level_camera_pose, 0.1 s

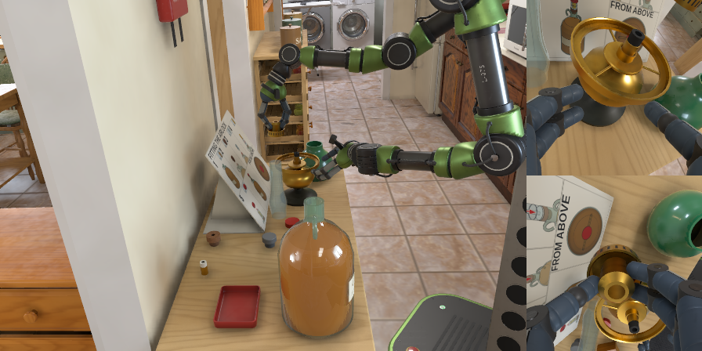R 2 545 1549, 0 100 -1, 95 0 32, 23, tips 0 -20 145, 12 20 146, -12 20 146. L 141 635 1375, -66 52 54, 44 -31 84, 58, tips 0 38 145, 12 -38 147, -12 -37 146. Base. Camera 777, -3 43 90, 100 7 0
R500636637500600499595500532023t500500500i500500500m500500500 L535659594434552554544469584058t500500500i500500500m500500500 B500500500

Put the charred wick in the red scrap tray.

R500636637500600499595500532008t500515495i500486495m500487496 L534656594442564550532461586036t500488500i500512500m500512500
